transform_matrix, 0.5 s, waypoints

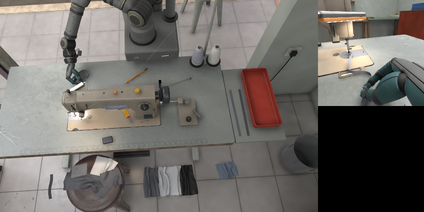R 277 -360 777, 47 53 -71, 76 -65 2, 0, tips 13 32 104, 14 45 105, 6 37 56. Base. Camera 990 57 1942, -43 0 -91, 6 100 -2
matrix: 0.452 0.759 0.468 0.277 0.546 -0.650 0.528 -0.360 0.705 0.017 -0.709 0.777; gripper: 0.000; thumb: 0.013 0.032 0.104; index: 0.014 0.045 0.105; middle: 0.006 0.037 0.056
base: 0.000 0.000 0.000

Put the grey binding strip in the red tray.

matrix: 0.308 0.897 0.316 0.277 0.641 -0.441 0.627 -0.361 0.703 0.009 -0.712 0.820; thumb: 0.014 0.036 0.103; index: 0.015 0.042 0.104; middle: 0.006 0.036 0.056
